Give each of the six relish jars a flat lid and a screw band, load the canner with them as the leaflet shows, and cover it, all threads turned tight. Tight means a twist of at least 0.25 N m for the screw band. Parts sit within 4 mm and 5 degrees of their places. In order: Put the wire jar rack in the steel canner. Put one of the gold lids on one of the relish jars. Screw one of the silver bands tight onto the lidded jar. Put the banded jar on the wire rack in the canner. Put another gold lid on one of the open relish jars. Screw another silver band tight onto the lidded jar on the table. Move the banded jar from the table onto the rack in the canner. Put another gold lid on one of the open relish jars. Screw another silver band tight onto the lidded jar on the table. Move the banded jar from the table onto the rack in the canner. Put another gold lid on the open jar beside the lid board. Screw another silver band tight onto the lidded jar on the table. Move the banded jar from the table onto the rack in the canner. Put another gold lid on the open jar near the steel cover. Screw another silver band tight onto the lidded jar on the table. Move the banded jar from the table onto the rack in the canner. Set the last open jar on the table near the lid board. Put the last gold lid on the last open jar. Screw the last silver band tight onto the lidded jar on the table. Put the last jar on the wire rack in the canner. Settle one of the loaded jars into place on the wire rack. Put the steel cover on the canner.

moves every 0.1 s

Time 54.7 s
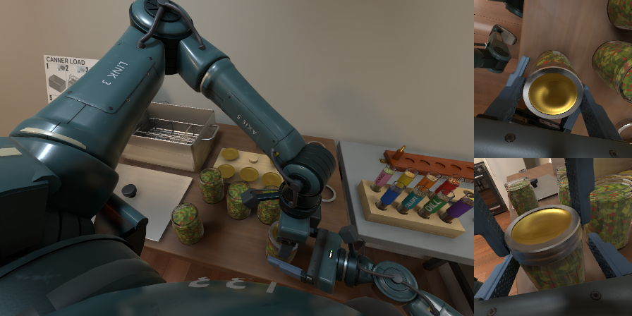C543 R524622304415527545547500588087e612593217 L527612302500600500524500597070e472523339 E533543

L500485500
L501470500
L499457501500499500500
L494451505500496500500e476475494
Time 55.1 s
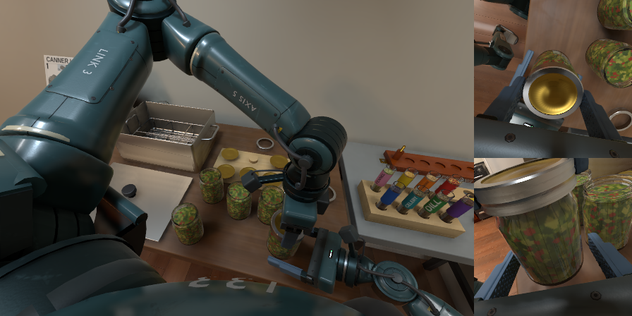C543 R524621304415527545547500588087e612593218 L527599303500600500523500597070e468517338 E533543

L488450509500493500500e469476493
L478455517500488500500e457482494
L470461525500483500500e448489494
R500500500 L465466529500480499500e445495492
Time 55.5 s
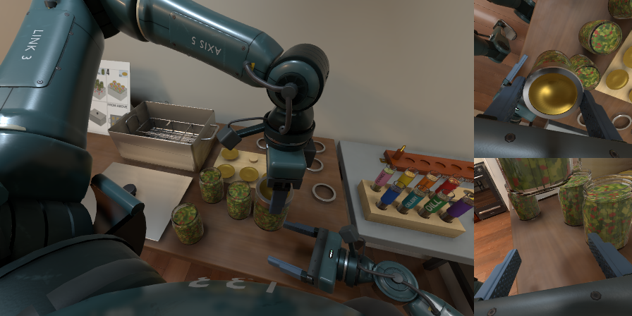C543 R524621304415527545547500588087e612592218 L517580311500600500503500600070e451509335 E533543

L464468529500479500500e446500491
L462472530500478500500e449506489
L461477532501477500500e450510487
L458483534501477500500e453515486
